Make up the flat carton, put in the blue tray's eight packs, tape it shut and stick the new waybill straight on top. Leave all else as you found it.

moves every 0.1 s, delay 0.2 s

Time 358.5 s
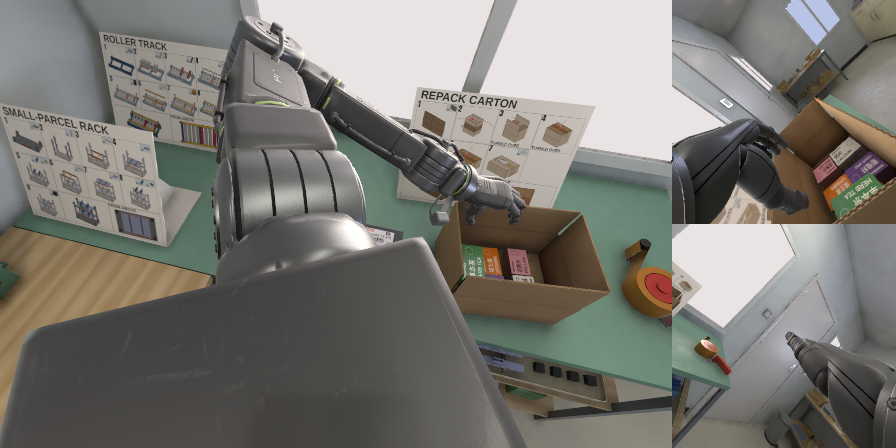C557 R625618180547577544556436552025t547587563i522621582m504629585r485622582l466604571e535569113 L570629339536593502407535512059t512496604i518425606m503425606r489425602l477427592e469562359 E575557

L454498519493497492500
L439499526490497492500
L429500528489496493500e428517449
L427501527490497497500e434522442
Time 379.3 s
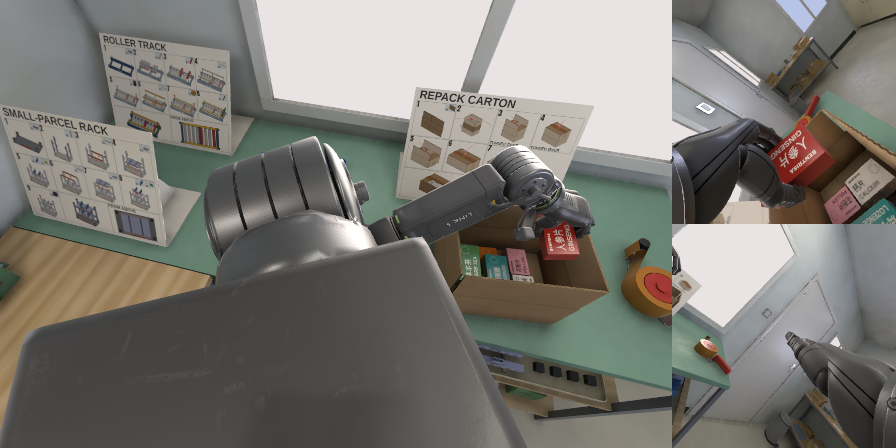C557 R625618180546577544556436552025t547587563i522621582m504629585r485622582l466604571e534569113 L598628330525596510404523517045t512490605i517433606m503432605r490432602l477433592e498619314 E575557

L501504500499500501500t501474495m500507499
L506523501498500507500i500514498
L511544502496500514500
L515562503495500519500t501475495
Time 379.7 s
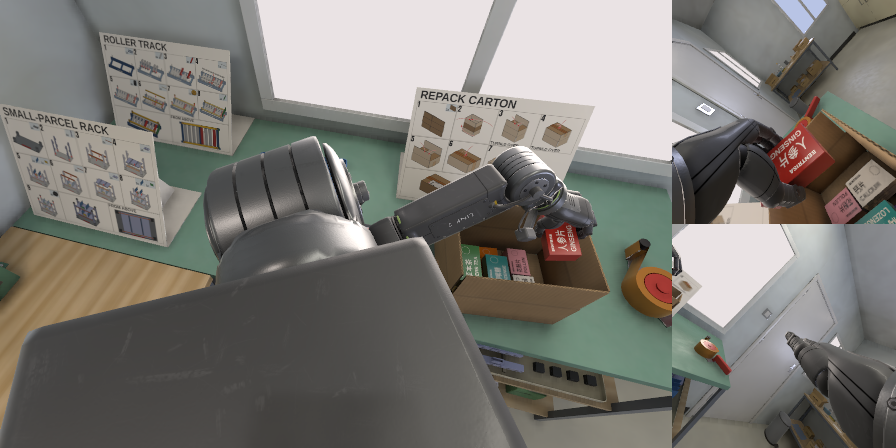C557 R625618180547577544556436552025t547587563i522621582m504629585r485622582l466604571e534569113 L599629330525596509404523517044t512490605i518433605m503433605r489433602l477433592e499619314 E575557

L517569503494500521500
L515571503495500520500
L512568501496500516500t501476495i499513498m500506499
L507560501498500511500
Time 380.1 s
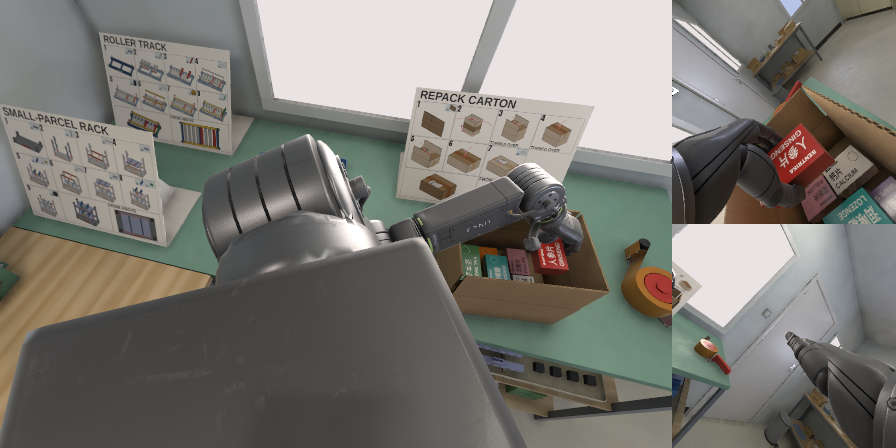C557 R625618180547577544556436552025t547587563i522621582m504629585r485622582l466604571e534569113 L603648330505600504401505516044t512490605i518433605m503433605r489433602l477433592e507617314 E575557

L502549500
L500538500
L498528500500500500500t501477496
L499517501
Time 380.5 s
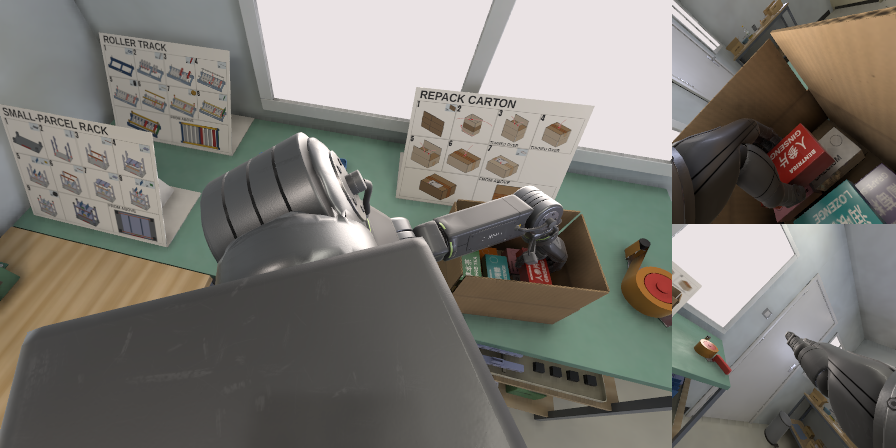C557 R625618180547577544556436552025t547587563i522621582m504629585r485622582l466604571e534569113 L605668330492600501402492516044t512489605i517433605m503433605r489433602l477433592e516614312 E575557

hold
Lt501478496i500512498
hold
hold
